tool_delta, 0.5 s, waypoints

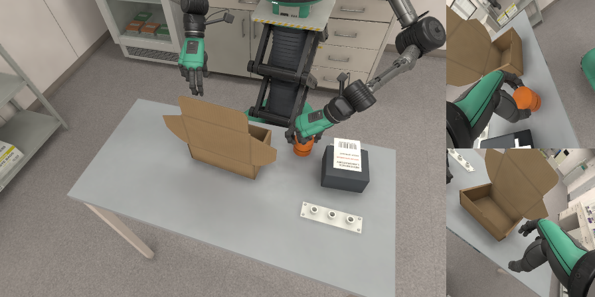R -123 579 696, 0 100 0, -19 0 -98, 72, tips 15 3 125, 24 90 126, 7 90 125, -10 40 66, -21 39 60. L 185 691 531, 1 100 1, 99 0 -11, 49, tips 15 -13 124, 25 -77 125, 5 -77 125, -10 -43 56, -22 -42 51. Base. Camera 747, -8 80 59, 100 9 0

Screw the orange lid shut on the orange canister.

R500500500500500500501t500500500i500500500m500501500r500500500l500500500 L500500432500500434486t503461489i498520496m500519494r499500501l500500500 B500500500
